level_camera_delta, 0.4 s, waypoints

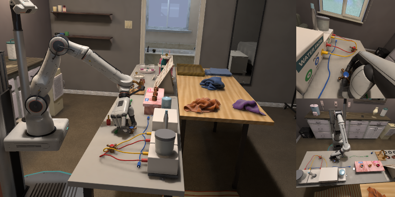R -67 659 1286, 34 93 -14, -38 0 -92, 13, tips 24 42 155, 25 91 157, 9 61 105, -14 57 94, -31 55 85. Base. Camera 672, 1 34 94, 100 -4 0

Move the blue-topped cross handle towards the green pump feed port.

R500500500500500500494t501504500i500496500m500500500r500500499l500500500 B500500500
